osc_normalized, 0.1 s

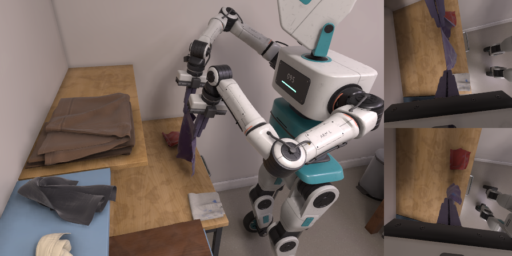R 504 -143 1058, 17 1 -98, -98 -8 -17, 2. L 495 22 1053, 18 -24 -95, -98 -5 -17, 2. Base. Camera 677 757 1575, -18 -81 -55, -98 20 3

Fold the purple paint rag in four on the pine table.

[0.004, -0.003, -0.002, 0.000, 0.000, 0.000, 0.96, 0.000, 0.000, 0.000, 0.000, 0.000, 0.000, 1.00, 0.000, 0.000, 0.000]
